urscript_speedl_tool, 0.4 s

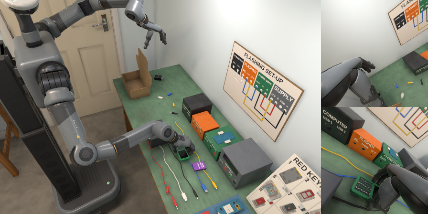R 107 959 695, 0 100 -1, 98 0 20, 47, tips 17 13 123, 26 75 124, 6 78 124, -16 80 121. L -32 580 1123, 0 100 0, -87 0 -50, 96, tips 17 13 122, 29 -106 123, 6 -107 125, -18 -107 121. Base. Camera 990, 0 68 73, 100 0 0

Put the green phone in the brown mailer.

speedl(in_tool([0.073, -0.034, -0.174, 0.01, 0.01, -0.02]), a=5) # right
rq_move(169) # right
set_thumb([0.000, 0.000, 0.000]) # right
set_index([0.000, 0.000, 0.000]) # right
set_middle([0.000, 0.000, 0.000]) # right
set_ring([0.000, 0.000, 0.000]) # right
speedl(in_tool([0.000, 0.000, 0.000, 0.00, 0.00, 0.00]), a=5) # left
rq_move(0) # left
set_thumb([0.000, 0.000, 0.000]) # left
set_index([0.000, 0.000, 0.000]) # left
set_middle([0.000, 0.000, 0.000]) # left
set_ring([0.000, 0.000, 0.000]) # left
set_base([0.000, 0.000, 0.000])
